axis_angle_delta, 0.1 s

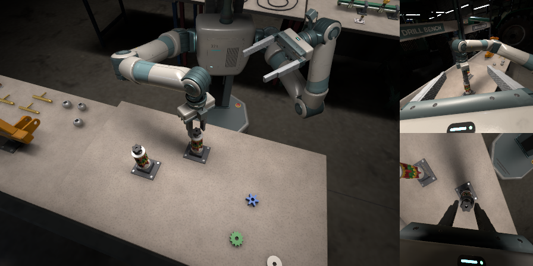R 632 -154 184, 0 0 -100, -58 82 0, 49. L 526 50 420, 34 -90 -26, -93 -36 1, 128. Base. Camera 1107 -151 872, -56 1 -83, 2 100 0

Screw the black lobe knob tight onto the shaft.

right position: 0.0 0.0 0.0; rotation: -0.45 0.85 0.28 0.1; gripper: 2.8
left position: 0.0 0.0 0.0; rotation: -0.03 -1.00 -0.02 0.1
base: 0.0 0.0 0.0
